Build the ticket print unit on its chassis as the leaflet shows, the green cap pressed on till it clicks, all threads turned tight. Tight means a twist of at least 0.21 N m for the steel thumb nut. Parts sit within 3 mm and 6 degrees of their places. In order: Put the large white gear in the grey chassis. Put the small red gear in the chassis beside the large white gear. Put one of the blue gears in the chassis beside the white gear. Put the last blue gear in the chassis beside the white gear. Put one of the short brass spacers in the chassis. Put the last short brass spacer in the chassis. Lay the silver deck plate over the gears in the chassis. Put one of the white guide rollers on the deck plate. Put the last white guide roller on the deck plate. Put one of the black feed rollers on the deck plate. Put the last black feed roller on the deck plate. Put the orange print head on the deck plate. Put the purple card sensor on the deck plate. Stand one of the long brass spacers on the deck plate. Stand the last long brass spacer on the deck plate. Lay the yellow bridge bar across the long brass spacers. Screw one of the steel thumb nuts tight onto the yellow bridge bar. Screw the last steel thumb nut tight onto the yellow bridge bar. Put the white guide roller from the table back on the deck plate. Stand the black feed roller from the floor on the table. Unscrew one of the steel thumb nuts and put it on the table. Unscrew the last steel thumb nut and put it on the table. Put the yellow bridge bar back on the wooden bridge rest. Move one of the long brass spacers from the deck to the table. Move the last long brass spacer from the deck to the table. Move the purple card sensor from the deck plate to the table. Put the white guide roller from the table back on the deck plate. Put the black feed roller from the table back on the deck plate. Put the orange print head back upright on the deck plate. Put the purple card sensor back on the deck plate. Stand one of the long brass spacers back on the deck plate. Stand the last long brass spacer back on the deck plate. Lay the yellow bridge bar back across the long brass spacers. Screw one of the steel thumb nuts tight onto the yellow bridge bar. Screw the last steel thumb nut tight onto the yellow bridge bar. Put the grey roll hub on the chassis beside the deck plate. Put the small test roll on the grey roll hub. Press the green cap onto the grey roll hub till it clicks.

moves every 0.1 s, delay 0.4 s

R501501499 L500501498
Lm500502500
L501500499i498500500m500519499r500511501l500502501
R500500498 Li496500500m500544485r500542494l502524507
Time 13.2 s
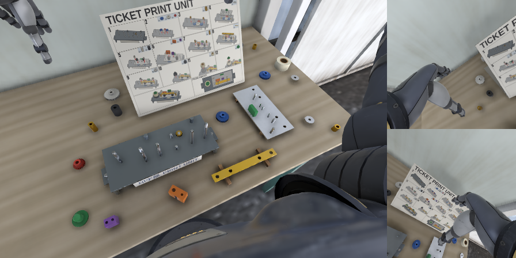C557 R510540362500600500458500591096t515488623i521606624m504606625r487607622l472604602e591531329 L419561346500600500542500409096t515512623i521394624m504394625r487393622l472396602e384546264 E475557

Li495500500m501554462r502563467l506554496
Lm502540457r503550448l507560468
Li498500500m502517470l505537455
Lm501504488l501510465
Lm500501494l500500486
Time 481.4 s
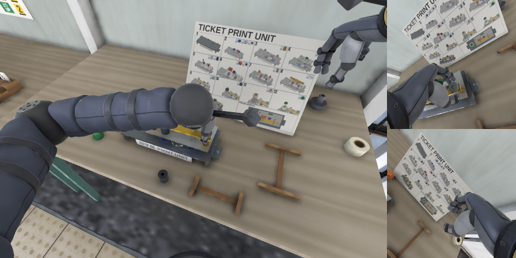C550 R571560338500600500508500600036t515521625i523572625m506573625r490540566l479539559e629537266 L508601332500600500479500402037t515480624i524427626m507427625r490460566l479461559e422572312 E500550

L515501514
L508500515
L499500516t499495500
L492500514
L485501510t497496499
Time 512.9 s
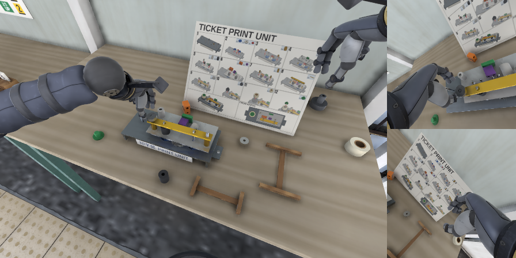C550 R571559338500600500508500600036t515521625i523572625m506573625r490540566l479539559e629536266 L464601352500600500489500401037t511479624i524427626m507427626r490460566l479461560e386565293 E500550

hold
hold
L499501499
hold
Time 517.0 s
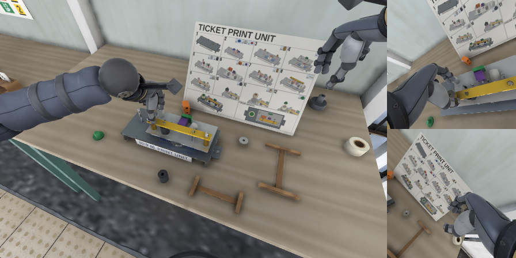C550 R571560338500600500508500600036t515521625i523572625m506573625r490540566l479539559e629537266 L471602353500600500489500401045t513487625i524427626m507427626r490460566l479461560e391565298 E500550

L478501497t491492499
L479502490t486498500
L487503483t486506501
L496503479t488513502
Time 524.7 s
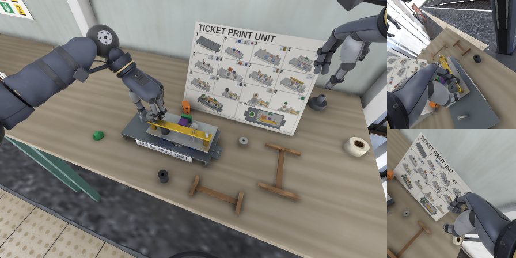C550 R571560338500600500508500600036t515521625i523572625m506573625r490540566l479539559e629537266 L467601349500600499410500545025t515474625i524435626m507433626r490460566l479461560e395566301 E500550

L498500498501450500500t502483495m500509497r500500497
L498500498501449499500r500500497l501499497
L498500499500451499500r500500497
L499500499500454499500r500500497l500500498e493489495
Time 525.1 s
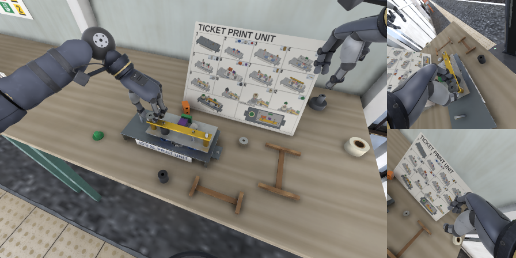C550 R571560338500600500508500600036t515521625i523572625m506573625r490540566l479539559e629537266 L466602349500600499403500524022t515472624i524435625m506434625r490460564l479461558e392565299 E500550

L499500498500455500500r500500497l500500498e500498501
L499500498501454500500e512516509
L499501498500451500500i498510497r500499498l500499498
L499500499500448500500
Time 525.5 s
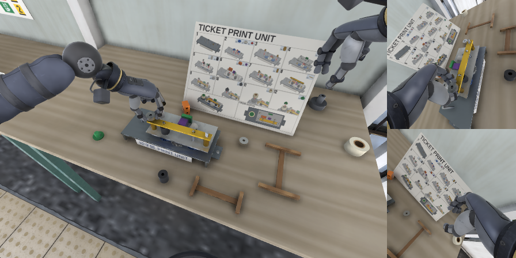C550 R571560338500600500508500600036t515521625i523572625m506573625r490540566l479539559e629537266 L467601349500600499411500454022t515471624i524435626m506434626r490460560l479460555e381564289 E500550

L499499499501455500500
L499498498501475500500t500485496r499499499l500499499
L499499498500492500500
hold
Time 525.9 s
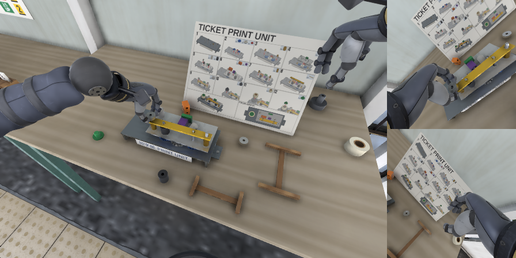C550 R571559338500600500508500600036t515521625i523572625m506573625r490540566l479539559e629537266 L467601348500600500462500408022t516471624i524435626m506434626r491460558l479460552e381566289 E500550

Lr500498499
hold
hold
hold
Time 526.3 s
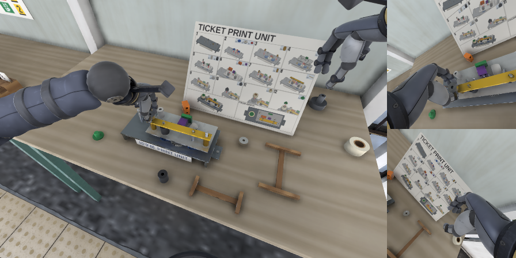C550 R571559338500600500508500600036t515521625i523572625m506573625r490540566l479539559e629537266 L467600348500600501493501400022t515472624i524435625m506435626r490459557l478459551e387567294 E500550

hold
L497500498
hold
hold
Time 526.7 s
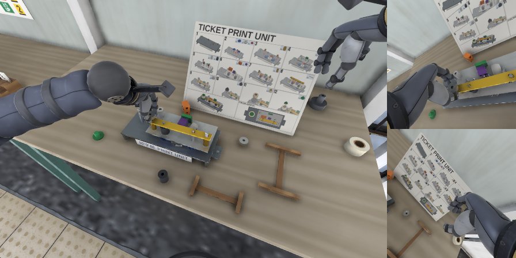C550 R571559338500600500508500600036t515521625i523572625m506573625r490540566l479539559e629537266 L467600348500600500493500400022t515472624i524435625m506435626r490457556l478459551e387567294 E500550

hold
L497494498
L497486499
L496480499
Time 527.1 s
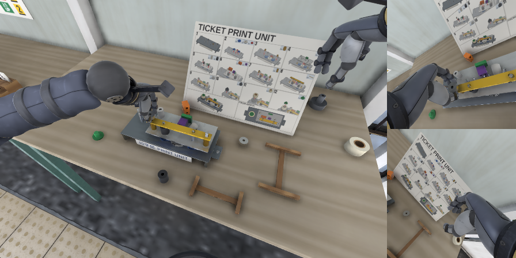C550 R571560338500600500508500600036t515521625i523572625m506573625r490540566l479539559e629537266 L467600348500600500493500400022t515472624i524435625m506435626r490457556l478459551e387567294 E500550

L493479501
L479487510
L464499518
L455513522
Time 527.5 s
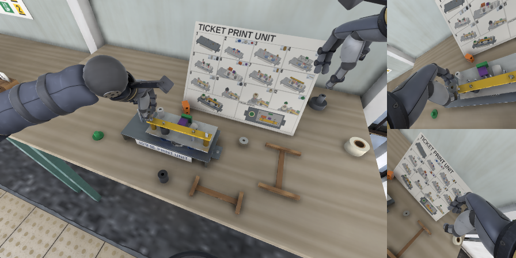C550 R571560338500600500508500600036t515521625i523572625m506573625r490540566l479539559e629537266 L466598348500600500493500400022t515472624i524435625m506435626r490457556l478459551e387566294 E500550

L453522522t500484495
L455527522
L457529521
L461532520
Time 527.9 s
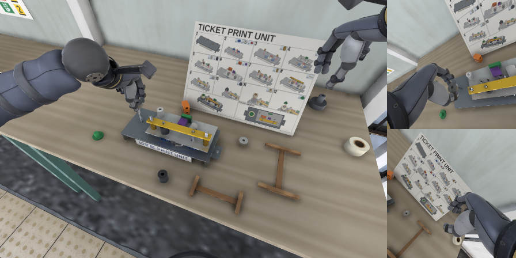C550 R571560338500600500508500600036t515521625i523572625m506573625r490540566l479539559e628537266 L456593354500600500493500400022t515472624i524435625m506435626r490457556l478459551e382563291 E500550

L465534517e499508496
L472536512e502507500
L480535508
L489530504
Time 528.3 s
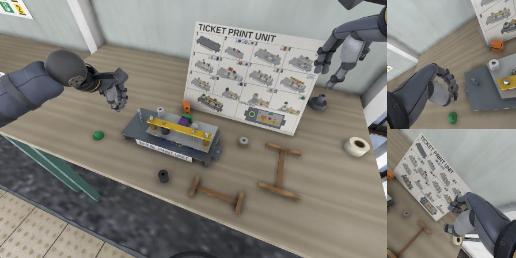C550 R571559338500600500508500600036t515521625i523572625m506573625r490540566l479539559e629537266 L438604364500600500493500400022t514472624i524436625m506435626r490457556l478459551e376566282 E500550

L496522501
L499512499
hold
hold
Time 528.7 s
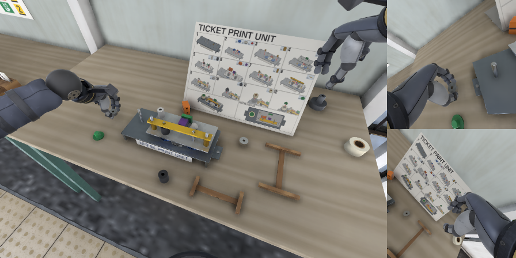C550 R571560338500600500508500600036t515521625i523572625m506573625r490540566l479539559e629537266 L427619369500600500493500400022t514472624i524436625m506435626r490457556l478459551e374570278 E500550

hold
L499505499501500501500
L499508499501500502500
L500509499
L499508499
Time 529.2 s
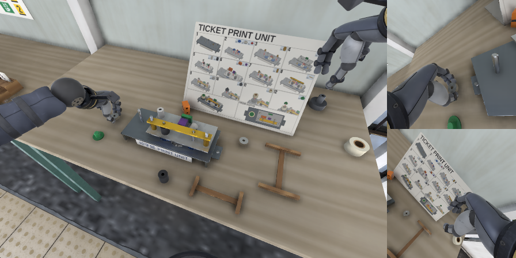C550 R571560338500600500508500600036t515521625i523572625m506573625r490540566l479539559e629537266 L427624369500600500493500400022t514472624i524436625m506435626r490457556l478459551e374572278 E500550

hold
Lt502483495
hold
hold
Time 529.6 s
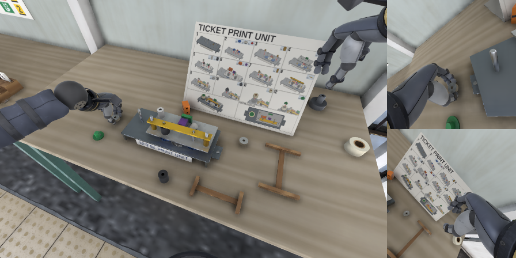C550 R571560338500600500508500600036t515521625i523572625m506573625r490540566l479539559e629537266 L427626369498600501493501400022t514472624i524436625m506435626r490457556l478459551e375573278 E500550

Lt501492498i499505499m500504498
Lt499500500i500501500m500501500
Lt500501500i500498500m500498500
Lt500502500i500497500m500497500
Lt500503500i500496500m500496500
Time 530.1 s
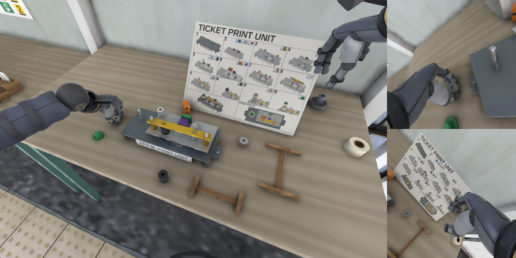C550 R571560338500600500508500600036t515521625i523572625m506573625r490540566l479539559e629537266 L427627369498600501493501400022t514472624i524436625m506435626r490457556l478459551e375573278 E500550

L499501499t500506500i500494500m500494500r500501502l500501502
Lt501504500r500503503l500501504
Lm500498500r500501505l500501503
Lr500501503l501501505
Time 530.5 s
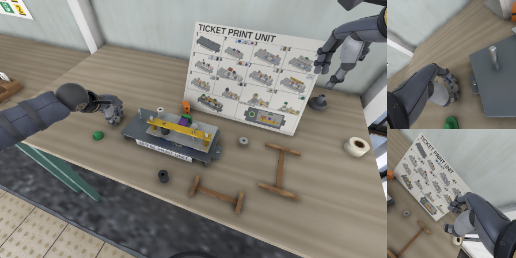C550 R571560338500600500508500600036t515521625i523572625m506573625r490540566l479539559e629537266 L427627369498600501493501400027t514474624i524434626m506432626r490457556l478459551e375573278 E500550

Lr500500502
Lr500500502l501501504
Lr500500502l500500502
Lr500500502
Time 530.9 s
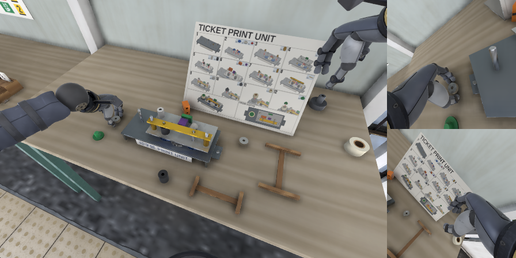C550 R571560338500600500508500600036t515521625i523572625m506573625r490540566l479539559e629537266 L427627369498600501493501400037t514479624i524428626m506427626r490459559l478460554e375573278 E500550

Lr500500502
Lr500500502
Lr500500502
hold
L499496499t500502500i500497500m500498500
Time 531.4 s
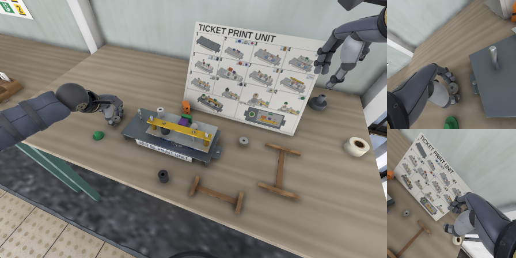C550 R571560338500600500508500600036t515521625i523572625m506573625r490540566l479539559e629537266 L427627369498600501493501400037t515479624i524428626m506427626r490459563l479461559e375573278 E500550

L499487499
L500474498i500498500
L503462496
L512458493500502500500
L521458489500504500500
L530464484500506500500e511489519
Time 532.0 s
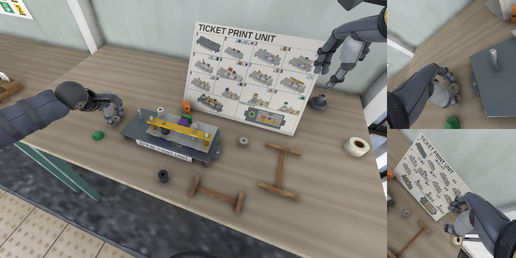C550 R571560338500600500508500600036t515521625i523572625m506573625r490540566l479539559e629537266 L427626369498600501493501400039t514480624i524426626m506426626r490459566l478461559e375573278 E500550

L537472481500507499500e514492521
L541480478499507499500e517496523
L544484477499507499500e519497525
L544486478500507500500
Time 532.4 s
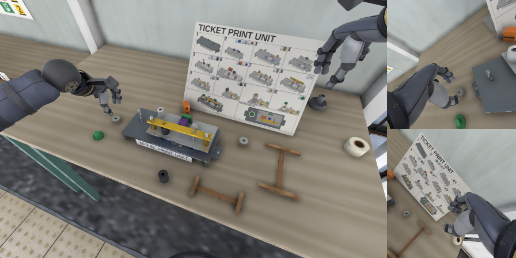C550 R571560338500600500508500600036t515521625i523572625m506573625r490540566l479539559e629537266 L431610368498600501491501400041t514481624i524425626m506425626r490459566l478461559e374568280 E500550

L544486478500507500500
L544486477499507499500
L545486477499507499500
L544490477499506499500
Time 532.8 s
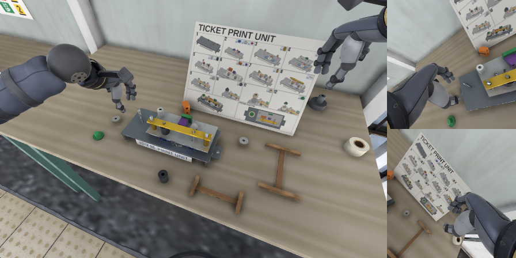C550 R571560338500600500508500600036t515521625i523572625m506573625r490540566l479539559e629537266 L450597358499600501480501402041t514481624i524425626m506425626r490459566l478461559e378565285 E500550

L544496478500506499500e535496528
L538507480e534500524
L528520485500502500500
L516526490
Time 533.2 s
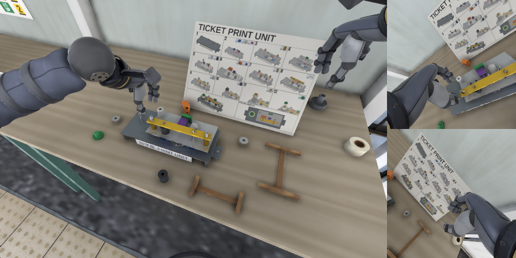C550 R571559338500600500508500600036t515521625i523572625m506573625r490540566l479539559e629537266 L469591349500600501470500405041t514481624i524425626m506425626r490459566l478461559e386563295 E500550

L506523495
L499516498
L498508499
hold
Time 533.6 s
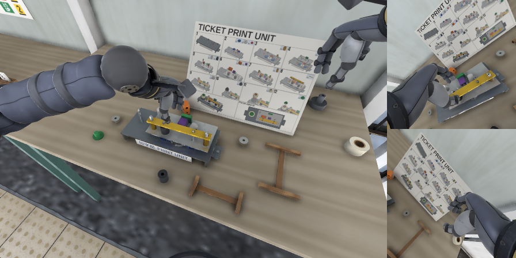C550 R571559338500600500508500600036t515521625i523572625m506573625r490540566l479539559e628537266 L486593342500600501464500407041t514481624i524425626m506425626r490459566l478461559e396564302 E500550

hold
hold
hold
L499506499t501495500i500505500m500505500
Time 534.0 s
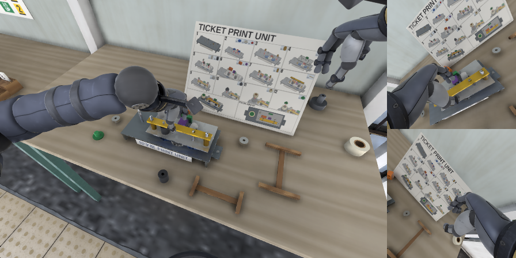C550 R571559338500600500508500600036t515521625i523572625m506573625r490540566l479539559e629536266 L488600340500600500464500407041t514481624i524425626m506425626r490459566l478461559e398568302 E500550

L499512499i500506500m500506500
L499514499499499500500t500495500i500506500m500506500
L499512499t500496500i500506500m500506500
L499507499t500496500i500506500m500506500
Lt500496500i500506500m500506500
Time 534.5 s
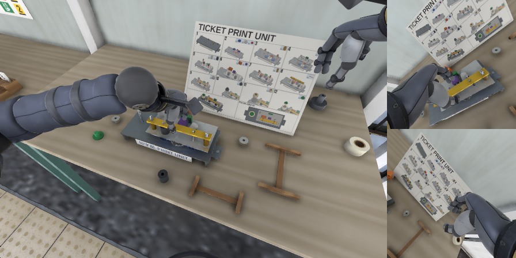C550 R571559338500600500508500600036t515521625i523572625m506573625r490540566l479539559e629537266 L488601341500600500464500407039t515480624i524426626m506427626r490459566l478461559e398569302 E500550

Lt500496500i500506500m500506499
Lt500496500i500506500m500502499
L499501498t500499500i499502499m500502499
Lt500493498i499504498m500505498r500500499
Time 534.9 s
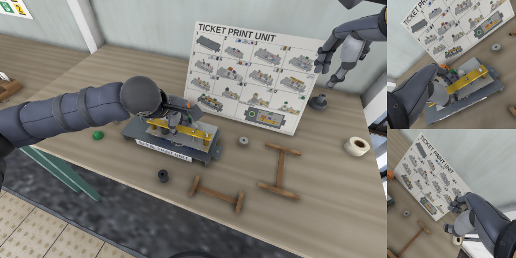C550 R571559338500600500508500600036t515521625i523572625m506573625r490540566l479539559e629537266 L488605341500600499465499406025t515474624i524434626m506435626r490459566l478461559e398571302 E500550

Lt501486496i498507497m500508497r500500497l501500497
Lt502483495i499510497m499510496
L498500498r500500497
L498498498m499510496r500500497l501500498
L498495498i498510497l500500498
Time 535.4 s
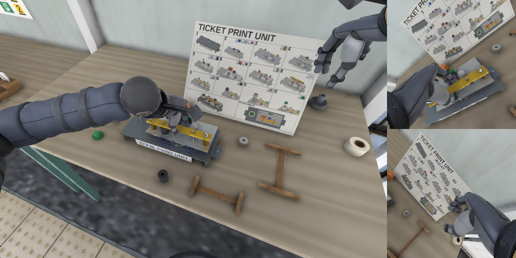C550 R571559338500600500508500600036t515521625i523572625m506573625r490540566l479539559e629537266 L488605341500600500465499406019t515471625i524438626m506437626r490459565l478461559e398571302 E500550

L499493498r500500497l500500498
L499491498l500500498
L498489498r500499497l500499498
L498488498
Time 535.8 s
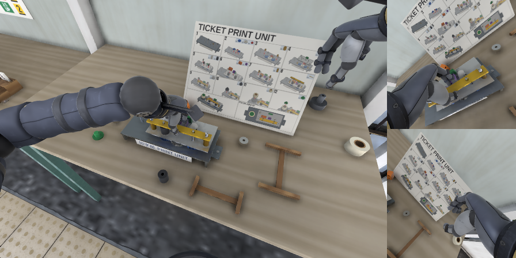C550 R571559338500600500508500600036t515521625i523572625m506573625r490540566l479539559e629536266 L488605341500600499465499406017t515470624i524438626m506438626r490459562l479461556e398571301 E500550

L499489498
L499490498r499499498l500499498
L499494499
L499498499
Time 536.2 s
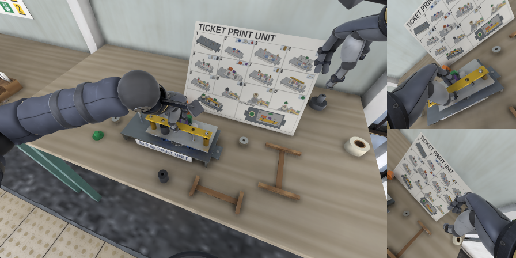C550 R571559338500600500508500600036t515521625i523572625m506573625r490540566l479539559e629536266 L488602341500600500465500406017t515470624i524438626m506438626r490459558l479460553e398569302 E500550

hold
L498500499
hold
Lt501483495r500499500
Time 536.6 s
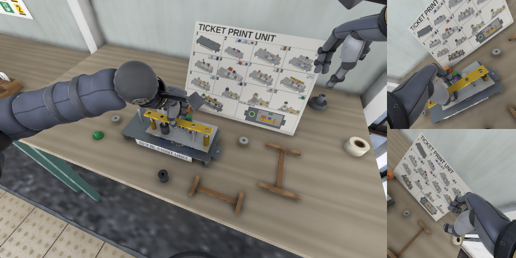C550 R571559338500600500508500600036t515521625i523572625m506573625r490540566l479539559e629537266 L488598341500600500465500406017t515471624i524439626m506439625r490458556l478459551e398567303 E500550

L500495498
L501486496
L508485486
L517493470e524494514
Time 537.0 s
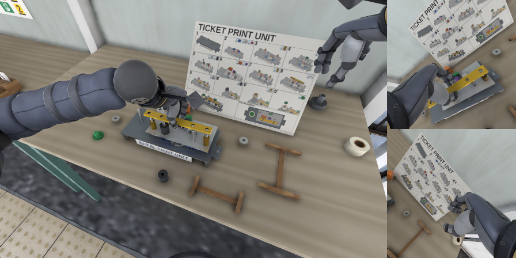C550 R571559338500600500508500600036t515521625i523572625m506573625r490540566l479539559e629536266 L488597341500600499465499406017t515471624i524439626m506439625r490458556l478459551e398567303 E500550

L525505458500501500500e528502515
L527516455e534508515
L527523455500501499500
L527526456500501499500
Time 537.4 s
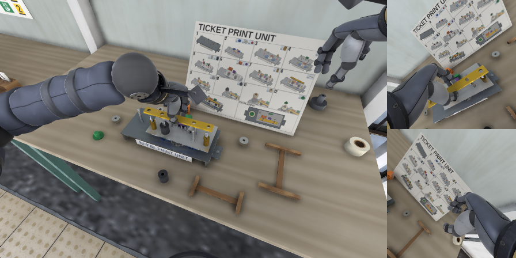C550 R571559338500600500508500600036t515521625i523572625m506573625r490540566l479539559e629536266 L490593338500600500465500406017t515471624i524439626m506439625r490457556l478459551e400565304 E500550

L526527457500501500500
L524530459500501500500
L521532465
L516533473500501500500
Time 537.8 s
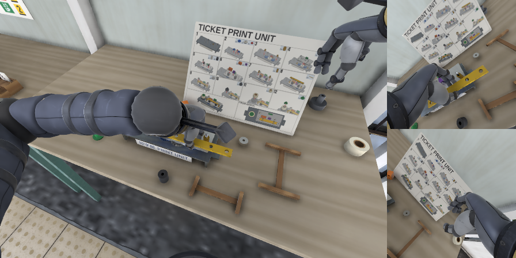C550 R571560338500600500508500600036t515521625i523572625m506573625r490540566l479539559e629537266 L501598321501600500464500407017t515471624i524439626m506439625r490457556l478459551e411568309 E500550

L509531483e517515497
L503526491e507510497
L500518496t500483495m500508497e503506498
hold
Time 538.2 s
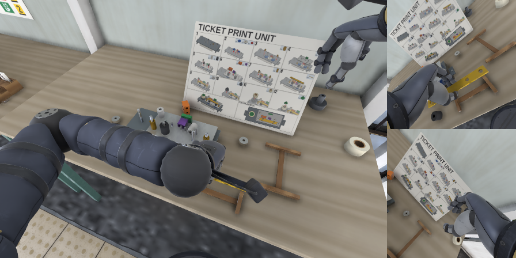C550 R571559338500600500508500600036t515521625i523572625m506573625r490540566l479539559e629537266 L512611304501600500463500407017t515471624i524439626m506439625r490457556l478459551e427578311 E500550

hold
L499500499
hold
hold
